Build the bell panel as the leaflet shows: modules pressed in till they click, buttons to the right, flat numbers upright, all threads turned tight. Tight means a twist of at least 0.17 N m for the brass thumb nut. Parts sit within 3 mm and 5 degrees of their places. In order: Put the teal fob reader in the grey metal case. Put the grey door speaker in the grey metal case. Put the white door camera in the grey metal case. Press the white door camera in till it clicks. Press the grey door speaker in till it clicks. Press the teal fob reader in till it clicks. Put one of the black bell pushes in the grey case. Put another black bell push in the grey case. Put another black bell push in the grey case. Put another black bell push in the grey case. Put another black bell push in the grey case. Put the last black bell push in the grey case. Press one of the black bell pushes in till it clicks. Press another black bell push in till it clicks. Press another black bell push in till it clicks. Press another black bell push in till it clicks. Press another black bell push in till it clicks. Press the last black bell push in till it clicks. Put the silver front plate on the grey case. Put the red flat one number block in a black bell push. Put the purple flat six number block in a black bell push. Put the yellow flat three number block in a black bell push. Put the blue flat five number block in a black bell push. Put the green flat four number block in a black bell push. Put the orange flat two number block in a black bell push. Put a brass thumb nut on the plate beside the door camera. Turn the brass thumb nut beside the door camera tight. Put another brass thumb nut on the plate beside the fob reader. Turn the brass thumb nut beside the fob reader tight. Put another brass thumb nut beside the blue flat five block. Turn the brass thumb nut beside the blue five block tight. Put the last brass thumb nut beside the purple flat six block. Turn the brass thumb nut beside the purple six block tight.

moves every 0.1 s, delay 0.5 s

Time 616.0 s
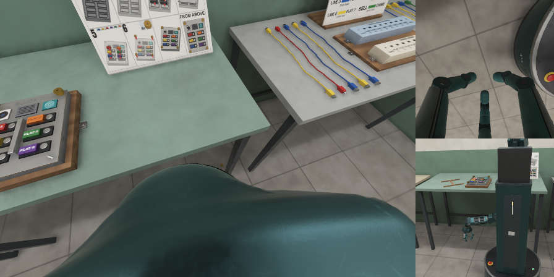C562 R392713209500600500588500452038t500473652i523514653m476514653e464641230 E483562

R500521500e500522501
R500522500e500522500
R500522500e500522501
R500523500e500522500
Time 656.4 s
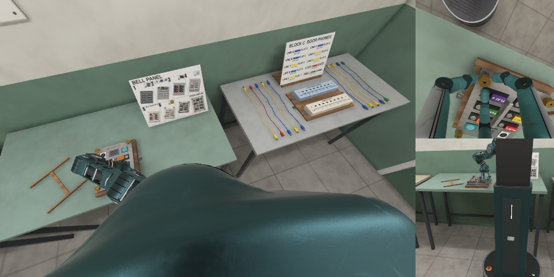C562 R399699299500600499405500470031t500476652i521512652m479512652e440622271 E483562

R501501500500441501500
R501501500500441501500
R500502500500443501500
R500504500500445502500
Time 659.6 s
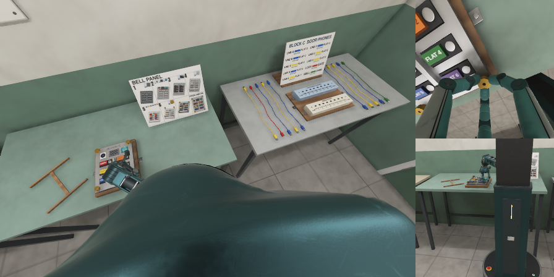C562 R399701299500600500578500438017t500482651i514508651m487508651e472644258 E483562

R500499501500558500500t500530481i466480471m534480470
R500499501501559500500i467480472
R500499501501560499500i467480472m534479470
R500499501500560499500
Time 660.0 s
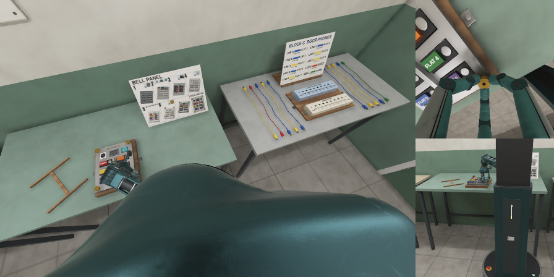C562 R399701299500600500563500423017t500482651i514508651m487508651e471644258 E483562

R500499501500559499500
R501499500500559500500
R501499500500559500500i467480472m534479471
R501499500499559500500i467480472m534479471
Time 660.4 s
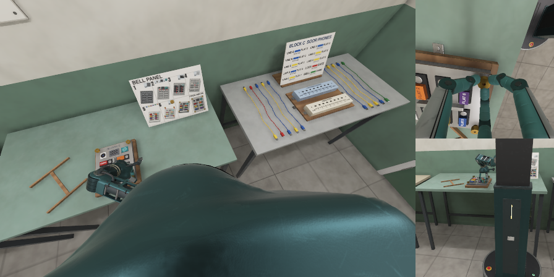C562 R399701299499600500486500401017t500482651i514508651m487508651e461640259 E483562

R501499500499559500500i467480472m534479471
R502499500499559500500i467480472m534479471
R502499499499559500500i467479472m533479471
R502499499499559500500i467479472m533479470
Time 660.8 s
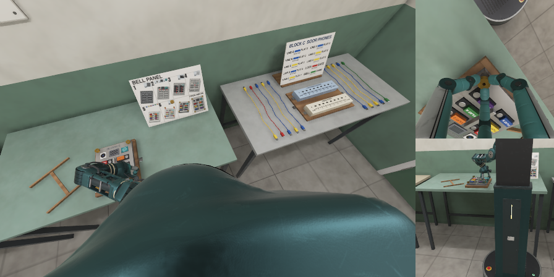C562 R399701299499600501416500445017t500482651i514508651m487508651e446630265 E483562

R502499499499560500500i467479472m534479470
R501499499500559500500i467479472m533479471
R501499499500559500500t500530481i467479472m533479471
R501499498500559501500i467479472m533479471
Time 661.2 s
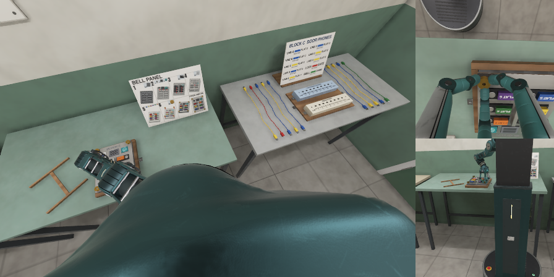C562 R399701299499600501403499526017t500482651i514508651m487508651e436616275 E483562

R501499498500559501500i467479472m533478471
R500499498500559501500i467479472m533478471
R500499498501560501500i467479472m533478471
R500499498501560501500i467479472m533478471
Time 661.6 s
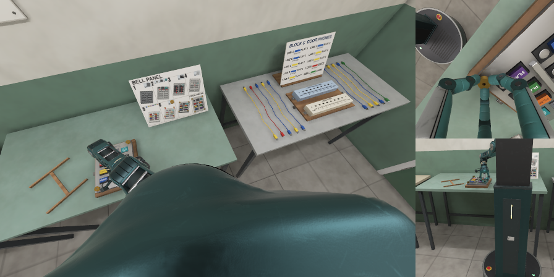C562 R399701299501600501456500590017t500482651i514508651m487508651e441618281 E483562

R500499498501560501500i467479472m533478471
R499500498502560501500i467479472m533478471
R499500499502559501500i468479472m533478471
R499499499502557501500i468479472m533478471
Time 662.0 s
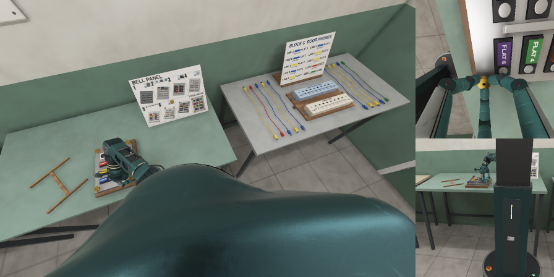C562 R399701299502600499538500593017t500482651i514508651m487508651e455631277 E483562

R499499499502555501500i468479472m533478471
R498499500502539501500i468478472m532478471
R499499500502518501500i468478472m532478471
Ri468478472m532478471
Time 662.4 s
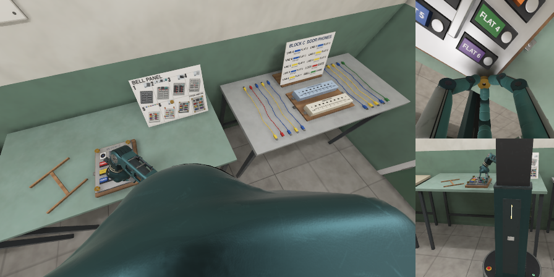C562 R399702299502600499595499532017t500482651i514508651m487508651e467640268 E483562

Ri468478472m532478471
Rt500527484i470480476m530480475
Rt500513494i485490491m515490491
R499498500t500499500i499500500m500500501
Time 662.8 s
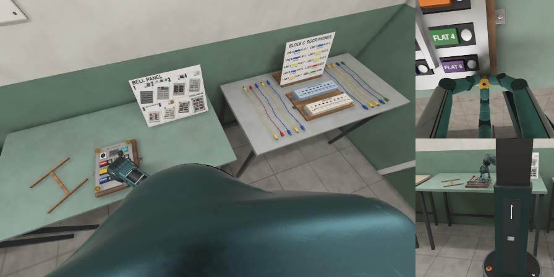C562 R399702299501600499595499469016t500482651i514508651m487508651e472644261 E483562

R499497500t500499500i501500500m499500500
R499496500t500499499i501500499m499501499
R499496500500485500500t500499499i501500499m499501499
R500497500500464500500t500497500i501501499m498501499
R500498501500449500500
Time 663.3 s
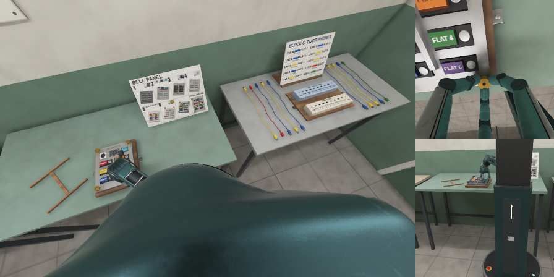C562 R399702299500600499595500468017t500482651i514508651m487508651e473644260 E483562

R500499501500443501500t500499500
R500500501499441501500i501501500m497502500
R500500501499440500500t500500501i502501501m497502501
R499499501500440500500
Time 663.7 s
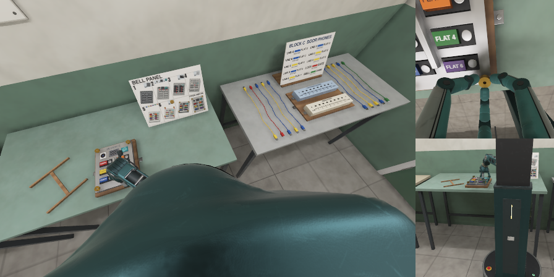C562 R399700299500600500597500475023t500479651i518510652m485509652e473644260 E483562

R500499501500441500500t500499501m498501501
R500500500499441499500i501501500
R500500500499441499500t500499500
R500499500500440499500i501501500
